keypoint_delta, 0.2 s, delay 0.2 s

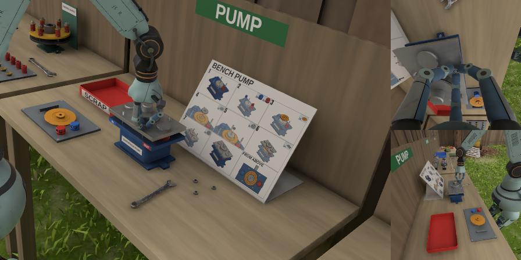R -77 615 1143, 1 100 9, -100 2 -5, 9, tips 0 -13 147, 11 6 146, -10 6 147. Base. Camera 758, 6 48 88, 99 -12 0

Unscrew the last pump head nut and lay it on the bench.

R500497500495500497504500500t500500500i500500500m501500499
